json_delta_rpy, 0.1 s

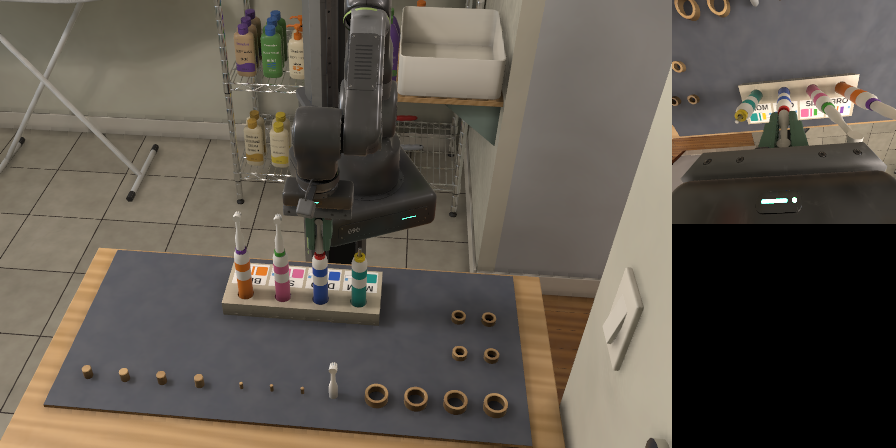R 384 -216 181, 0 0 -100, -43 -90 0, 14. Base. Camera 1273 -495 1026, -72 25 -65, 33 94 0

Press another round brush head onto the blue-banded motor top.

{"arm": {"position": {"x": -1.0, "y": 0.0, "z": -4.3}, "grip": 0.00}}
